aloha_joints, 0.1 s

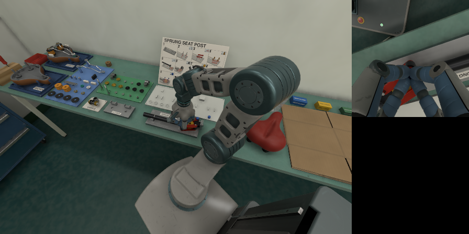R joints 85 -80 -12 141 0 50 28, 301 -184 855, 0 0 -100, 84 -54 0, 7, tips 0 -14 156, 11 0 156, 0 13 156, -13 0 156. Torso joints 497. Camera -3 115 1462, 47 -39 -79, -64 -77 0
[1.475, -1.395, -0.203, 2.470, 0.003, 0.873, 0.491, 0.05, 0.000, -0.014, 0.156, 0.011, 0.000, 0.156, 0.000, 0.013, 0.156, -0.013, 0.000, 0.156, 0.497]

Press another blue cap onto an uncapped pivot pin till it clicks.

[1.474, -1.395, -0.203, 2.469, 0.004, 0.874, 0.491, 0.00, 0.000, -0.010, 0.155, 0.007, 0.000, 0.154, 0.000, 0.007, 0.154, -0.008, 0.000, 0.154, 0.497]
